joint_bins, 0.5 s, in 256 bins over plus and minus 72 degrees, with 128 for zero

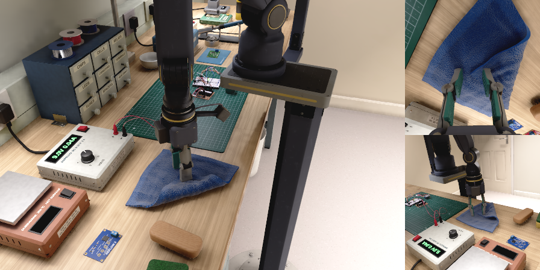R joints -56 37 23 132 -44 20 69, 183 295 22, 0 0 -100, -74 67 0, 34. Camera -82 781 519, 33 -73 -59, -91 -40 0

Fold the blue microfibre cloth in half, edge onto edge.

128 129 128 128 126 127 129 66
